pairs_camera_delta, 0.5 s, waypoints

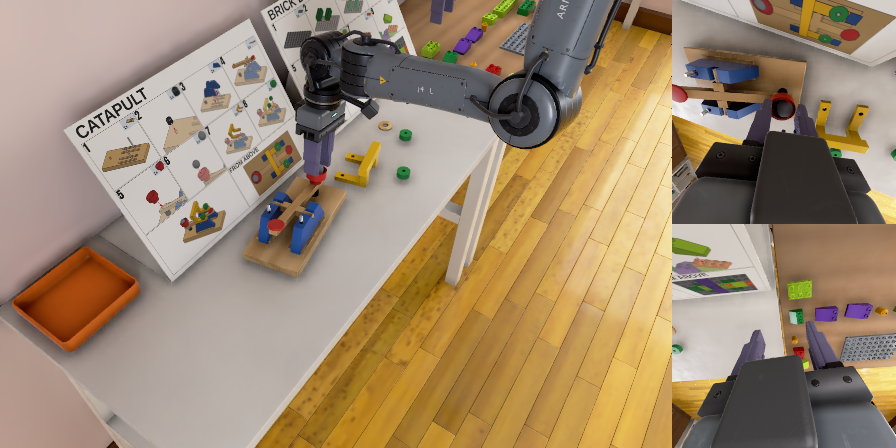R 258 -515 1354, -1 68 74, 49 -64 59, 60. L -35 -114 1052, -9 80 59, 48 -48 73, 34. Base. Camera 782, 1 -68 -73

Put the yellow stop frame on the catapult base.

R: rotation rx=+0.0 ry=+0.0 rz=+0.0 | L: position x=+18 y=-26 z=-9 rotation rx=+0.7 ry=+10.6 rz=+7.3 grip=+9 | base forward=+0 left=+1 turn_left=+0.0
